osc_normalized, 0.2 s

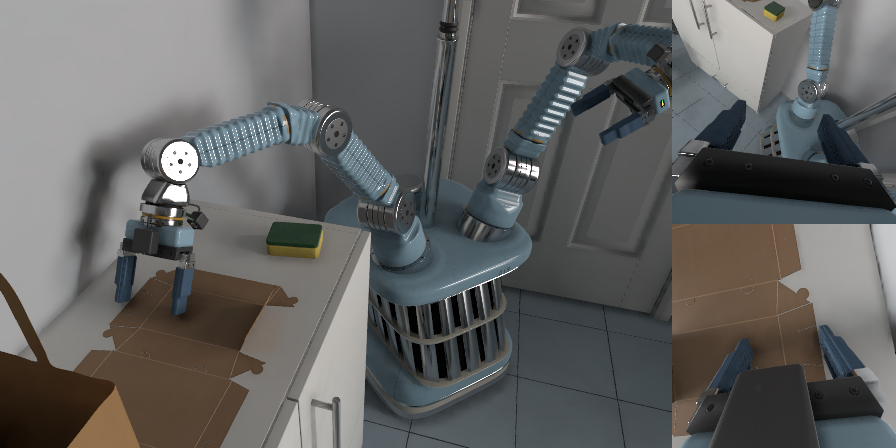R 279 -791 18, 40 -39 -83, -70 -72 0, 89. L 349 69 164, -31 -78 -54, -95 28 13, 94. Camera 950 -808 593, -72 38 -58, 47 88 -1

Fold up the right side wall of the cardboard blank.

[0.004, 0.002, 0.011, -0.042, 0.046, -0.007, -0.78, 0.000, 0.000, 0.000, 0.000, 0.000, 0.000, -1.00]
